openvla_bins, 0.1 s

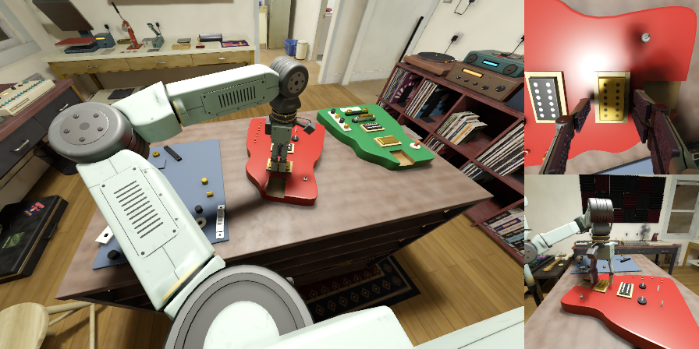R 57 -50 567, 0 67 75, -18 73 -65, 60. Base. Head -14 48. Camera 466, 0 -67 -74

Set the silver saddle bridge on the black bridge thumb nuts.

124 131 125 128 132 132 127 128 128 128 128 128
